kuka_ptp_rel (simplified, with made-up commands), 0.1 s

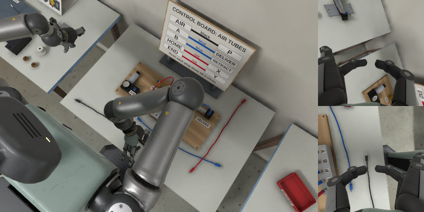R joints 102 -3 -122 130 -70 8 40, 251 -106 143, -10 -36 -93, -99 7 9, 17, tips 0 -18 129, 23 100 132, 0 16 130, -23 99 132. L joints 78 86 -82 130 -75 -37 -74, 478 462 244, 50 28 -82, 83 -44 35, 17, tips 0 18 129, 23 -95 135, 0 -16 131, -23 -95 135. Torso joints 878. Base. Camera 196 -261 1182, 24 19 -95, 59 -80 -1

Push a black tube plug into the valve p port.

R: PTP_REL {A1 -0.01, A2 -0.25, A3 0.12, A4 -0.18, A5 -0.07, A6 0.18, A7 0.10}
R: GRIP(16.9)
L: PTP_REL {A1 -0.08, A2 0.29, A3 -0.06, A4 -0.10, A5 0.47, A6 0.10, A7 -0.47}
SET_base({forward 7.0, left -17.8, turn_left -0.09})
